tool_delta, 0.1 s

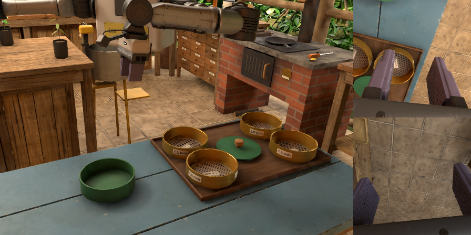R -697 328 1148, 0 100 -2, -76 2 65, 94. L -118 302 907, -11 99 -7, -54 0 84, 43. Base. Camera 589, 2 43 90, 100 -4 0

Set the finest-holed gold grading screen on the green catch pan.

R500500500 L480464509503503480487 B500500500
